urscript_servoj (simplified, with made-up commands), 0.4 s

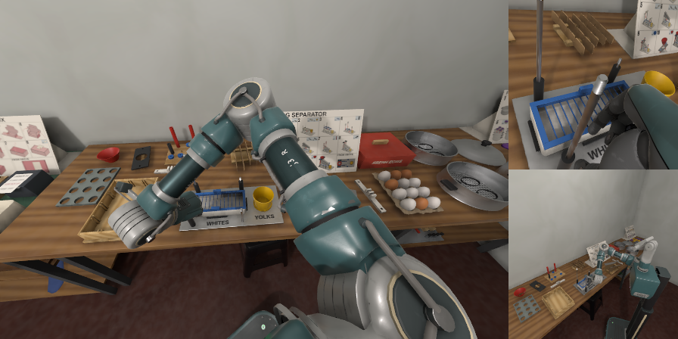R joints 102 15 -118 113 -111 99 2, 489 -37 138, 34 7 -94, 24 -97 2, 18, tips 15 24 125, 15 70 126, 6 43 74, -10 40 66, -21 39 60. Torso joints 741. Base. Head -35 45. Camera 120 -49 625, 58 -40 -71, -57 -82 0
servoj([1.7839, 0.2568, -2.0678, 1.9809, -1.9322, 1.7350, 0.0322])
rq_move(207)
set_thumb([0.015, 0.024, 0.125])
set_index([0.015, 0.070, 0.126])
set_middle([0.006, 0.043, 0.074])
set_ring([-0.010, 0.040, 0.066])
set_little([-0.021, 0.039, 0.060])
set_torso([0.741])
set_base([0.000, 0.000, 0.0000])
set_head([-0.6106, 0.7865])

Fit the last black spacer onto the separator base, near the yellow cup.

servoj([1.8497, 0.2723, -2.0276, 2.0038, -1.8697, 1.7596, 0.0025])
rq_move(203)
set_thumb([0.015, 0.023, 0.125])
set_index([0.014, 0.072, 0.126])
set_middle([0.006, 0.044, 0.074])
set_little([-0.021, 0.039, 0.059])
